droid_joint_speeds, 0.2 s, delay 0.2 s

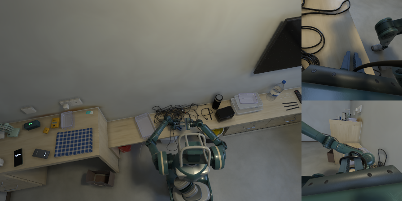R joints 28 25 -33 113 93 -51 -61, 419 40 247, 11 99 -10, 95 -7 29, 14. L joints 48 16 -56 70 87 -79 -76, 462 -13 18, -27 -62 -74, -92 40 0, 11. Torso joints 82. Base. Camera -318 226 1998, 51 2 -86, -8 -99 -7

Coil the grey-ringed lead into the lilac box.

[0.00, -0.01, 0.09, -0.05, -1.15, 0.75, 0.33, 1.00, -0.08, 0.08, 0.03, 0.19, -0.08, 0.14, 0.23, 0.90, 0.000, 0.000, 0.000, 0.00]
